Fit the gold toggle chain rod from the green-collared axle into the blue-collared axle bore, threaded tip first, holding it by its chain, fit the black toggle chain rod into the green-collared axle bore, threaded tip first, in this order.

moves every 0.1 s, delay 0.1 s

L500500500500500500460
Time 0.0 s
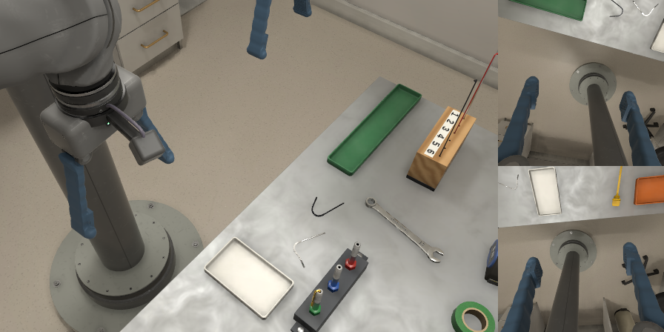C552 R461625338500600500441500419124e385566302 L513624419500600500441500419124e527577499

R496499495500501500500 L500502493500499499460
R490498488500504500500 L499505483499497496460
R481497477500508500500 L499509467498494493460
R473496466500511500500 L498514452497491489460
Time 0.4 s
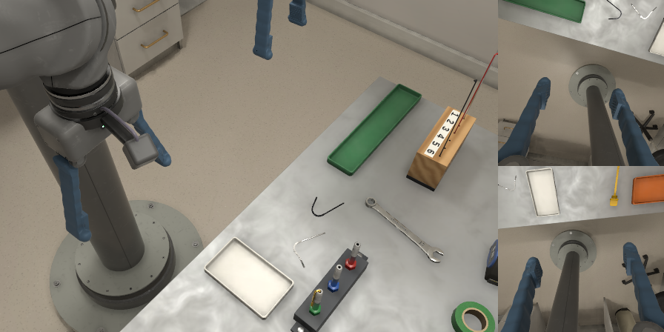C552 R459624336500600500439500421124e384566302 L513625416502600499443501418085e528577497

R467495458500514500500 L498517441496488486460
R462494453500516500500 L497519433495487484460
R460493451500517500500 L497519430495486484460
R459493450500517500500 L497520429495486483460e493504423
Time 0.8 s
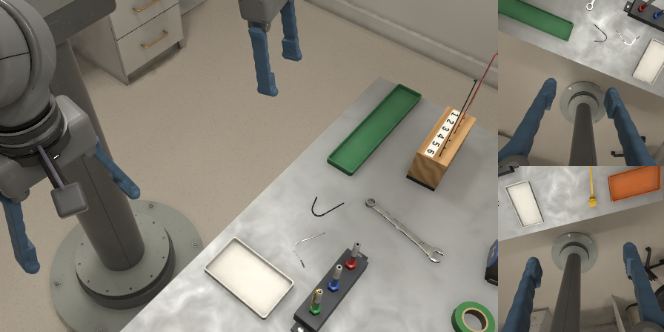C552 R448623323500600500428500431124e371567299 L512630397517598497455505411063e530577480

R461494451500516501500 L498520428495486483469
R463495454500515501500 L497520428494486483500e481499423
R469495461500513501500 L497519428494486483500e473488424
R475496470499510500500 L497519429494486483500e465481424
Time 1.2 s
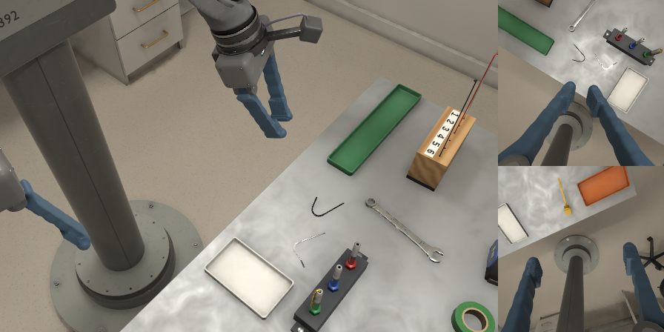C552 R436621307500600501416501445124e355568298 L511637374535594497471508405018e526578454

R484497480499507500500 L498518429494487482500e457482424
L498519429494487483500e450487424
L498519429494487483500e442493425
L499519429494486483500e435504426
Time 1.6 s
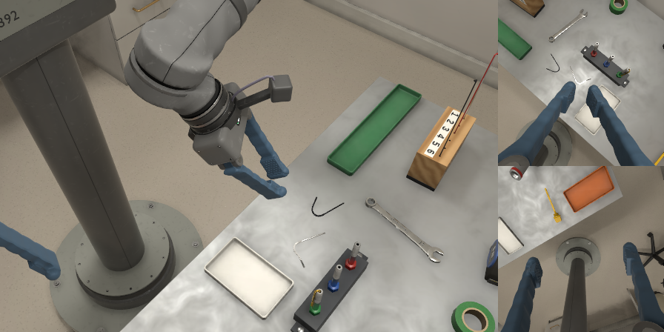C552 R430620301500600500412500452124e348569299 L510643351552585499487507401018e513572429

L501519433494486483500
L504522438494487483500
R500500500 L512528452495490486500
L521536467
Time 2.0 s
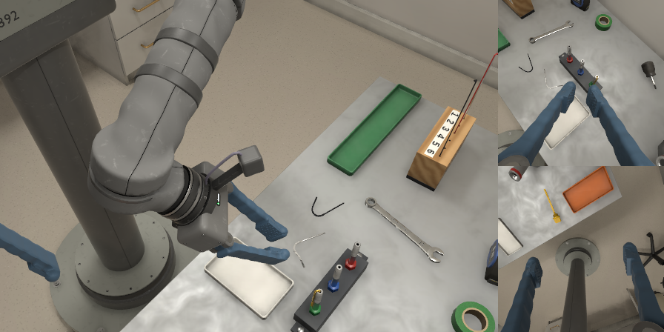C552 R430620301500600500412500452124e348569299 L511650330566575505504503400018e491577406

L526537483
L526533493
L519523498
L511513500
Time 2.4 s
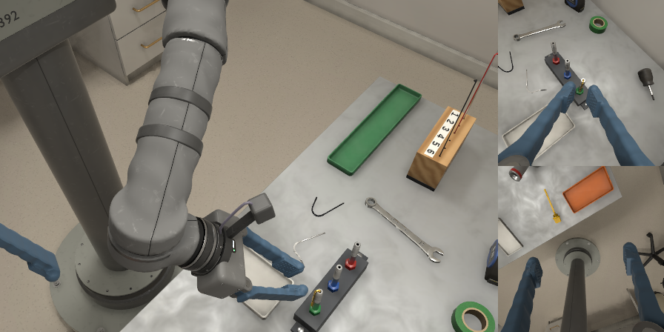C552 R430620301500600500412500452124e348569299 L518661323570571506508501400018e481590399

hold
L502502500
hold
hold
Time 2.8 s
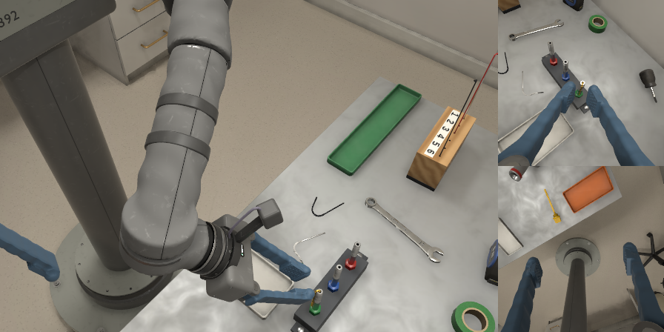C552 R430620301500600500412500452124e348569299 L520664323570571505507500400018e482592399

L503504500
L507507500
L511511500
L512513500
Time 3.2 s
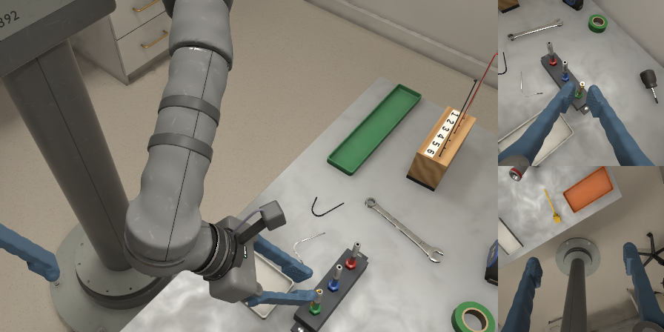C552 R430620301500600500412500452124e348569299 L521665323570571505508500400018e482593399

L512512500
L510510500
L506507500
hold
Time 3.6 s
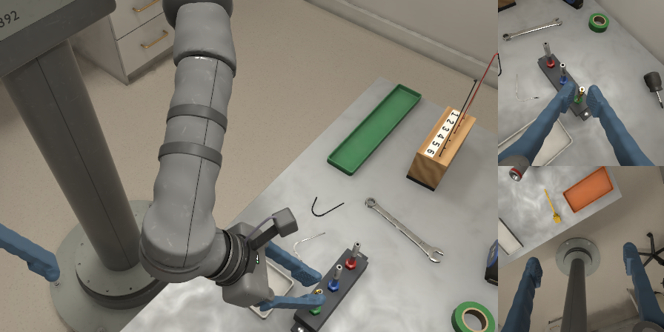C552 R430620301500600500412500452124e348569299 L525669323570571506508500400018e482596399

L501501500
L501500500500500500482
hold
L500500500
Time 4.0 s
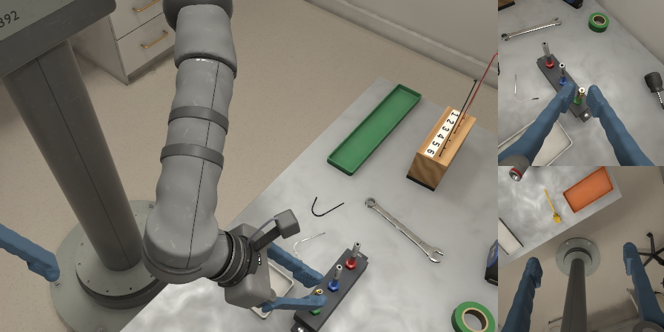C552 R430620301500600500412500452124e348569299 L525669323570571505507500400018e482597399

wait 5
L499499500
L499498500
L500494500
L500490500
L500484500
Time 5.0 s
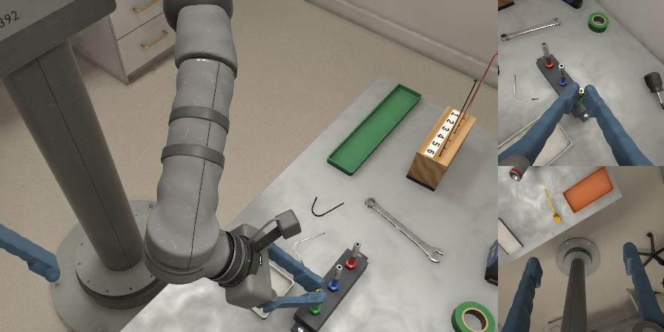C552 R430620301500600500412500452124e348569299 L525669323570571505507500400006e482597399

L500477500
L500469500
L500463500
L501473501
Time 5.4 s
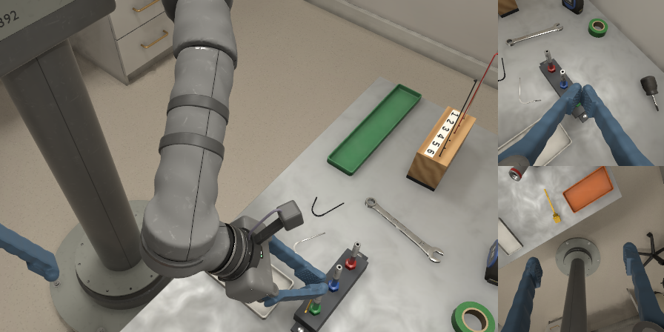C552 R430620301500600500412500452124e348569299 L525663323570571506508501400000e482594399

L503475503e510483506
L504477507
L508482510
L512488515
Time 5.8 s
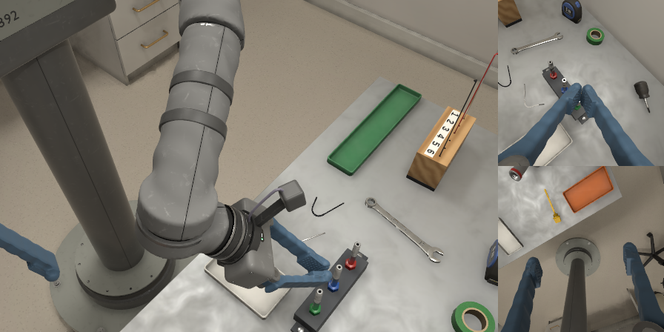C552 R430620301500600500412500452124e348569299 L526655325570571505507500400000e486587401

L513494518
L514500519
L514505517
L512508513
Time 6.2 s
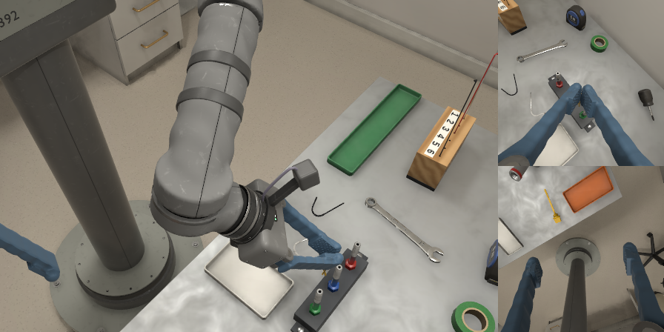C552 R430620301500600500412500452124e348569299 L530653330570571505507500400000e492583406

L510508509
L508507505e503500503
L506505503e500498500
L504503501
